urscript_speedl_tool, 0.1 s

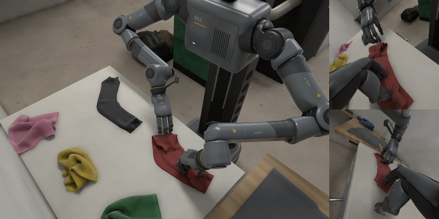R 5 793 633, 4 99 -15, 18 -15 -97, 57, tips 17 10 123, 27 83 124, 6 84 124, -16 84 121. L 108 806 426, 11 99 -10, 72 -15 -67, 35, tips 17 -21 123, 26 -73 125, 6 -73 125, -15 -72 121. Base. Camera 953, 0 74 67, 100 0 0

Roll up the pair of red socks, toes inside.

speedl(in_tool([0.000, 0.019, -0.031, 0.00, 0.00, 0.00]), a=5) # right
rq_move(95) # right
set_thumb([0.000, -0.017, 0.000]) # right
set_index([0.001, 0.020, 0.000]) # right
set_middle([0.000, 0.000, 0.000]) # right
set_ring([0.000, 0.010, 0.000]) # right
speedl(in_tool([0.000, 0.000, 0.000, 0.00, 0.00, 0.00]), a=5) # left
rq_move(155) # left
set_thumb([0.000, 0.000, 0.000]) # left
set_index([0.000, 0.000, 0.000]) # left
set_middle([0.000, 0.000, 0.000]) # left
set_ring([0.000, 0.000, 0.000]) # left
set_base([0.000, 0.000, 0.00])
